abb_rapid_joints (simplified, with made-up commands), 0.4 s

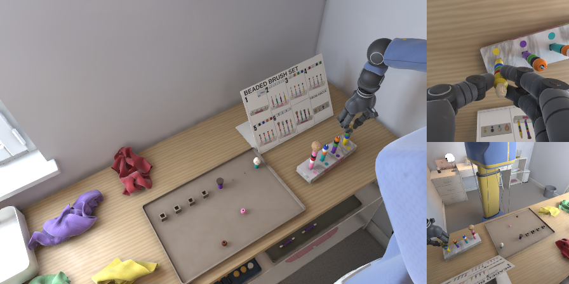R joints 57 87 -79 99 -68 -5 33, 529 -743 155, 1 0 -100, 39 92 1, 5, tips 0 -15 176, 15 12 177, -15 13 177. Torso joints 880. Base. Camera 133 215 1258, 50 -35 -79, -64 -77 -6
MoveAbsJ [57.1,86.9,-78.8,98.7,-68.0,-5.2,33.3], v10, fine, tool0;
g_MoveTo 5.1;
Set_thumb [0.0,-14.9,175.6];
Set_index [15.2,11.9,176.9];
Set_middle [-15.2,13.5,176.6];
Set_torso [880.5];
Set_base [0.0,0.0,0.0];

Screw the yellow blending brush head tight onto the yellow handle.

MoveAbsJ [55.2,86.7,-76.5,98.6,-68.7,-5.1,77.2], v30, fine, tool0;
g_MoveTo 0.0;
Set_thumb [0.0,8.7,163.6];
Set_index [15.2,-4.9,169.0];
Set_middle [-15.2,-2.5,169.6];
